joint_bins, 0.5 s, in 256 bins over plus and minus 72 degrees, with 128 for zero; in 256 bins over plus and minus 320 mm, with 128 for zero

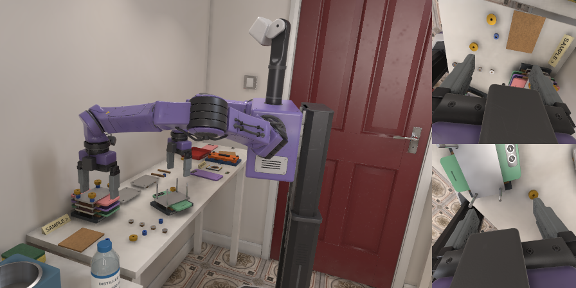R joints 93 13 88 102 -54 -106 71, 394 52 129, 0 0 -100, 79 -62 0, 94. L joints 128 55 43 85 -39 -94 126, 549 391 166, 0 0 -100, 98 -19 0, 94. Torso joints 738. Base. Camera 123 1192 566, 11 -96 -27, -99 -13 6

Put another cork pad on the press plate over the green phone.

130 180 125 162 126 129 128 255 129 128 128 128 129 127 128 254 127 128 128 128
